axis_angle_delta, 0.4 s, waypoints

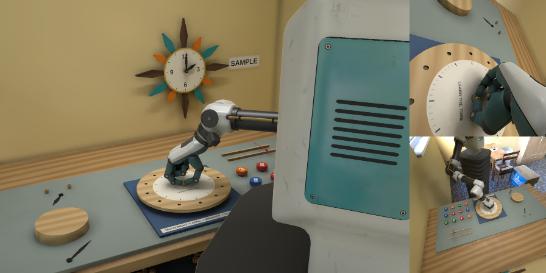R 424 -474 40, -1 -1 -100, 95 31 -1, 1, tips 16 34 107, 19 56 108, 7 43 68, -9 40 60, -21 40 55. Base. Camera -18 464 590, 35 -86 -37, -93 -37 0

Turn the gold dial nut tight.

position: -0.2 -0.1 -0.3; rotation: 0.00 -0.01 -1.00 29.6; gripper: 0.0; thumb: 0.4 2.2 -1.4; index: 0.5 -2.1 -1.5; middle: 0.0 0.0 -0.4; ring: 0.0 0.1 -0.3; little: 0.0 0.1 -0.3
base: 0.0 0.0 0.0
